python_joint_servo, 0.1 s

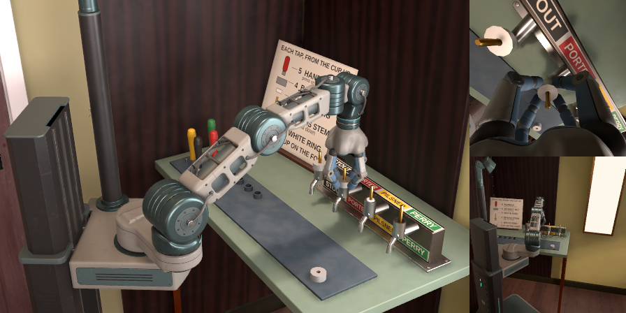R joints 52 -91 54 37 -4 89 93, 563 198 129, 0 0 -100, 63 -78 0, 32, tips 0 -25 157, 25 0 156, 0 26 157, -26 0 157. Torso joints 561. Base. Camera 381 -1356 1011, -6 88 -46, 100 6 -2
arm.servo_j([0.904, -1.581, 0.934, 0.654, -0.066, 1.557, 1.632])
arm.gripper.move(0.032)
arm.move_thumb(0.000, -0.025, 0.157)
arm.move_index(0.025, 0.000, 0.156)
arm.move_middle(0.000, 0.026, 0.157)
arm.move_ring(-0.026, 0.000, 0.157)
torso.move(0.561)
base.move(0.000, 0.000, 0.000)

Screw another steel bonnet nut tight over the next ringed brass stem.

arm.servo_j([0.920, -1.617, 0.964, 0.591, 0.094, 1.589, 1.963])
arm.gripper.move(0.017)
arm.move_thumb(0.000, -0.014, 0.153)
arm.move_index(0.012, 0.000, 0.150)
arm.move_middle(0.002, 0.010, 0.150)
arm.move_ring(-0.011, 0.000, 0.151)
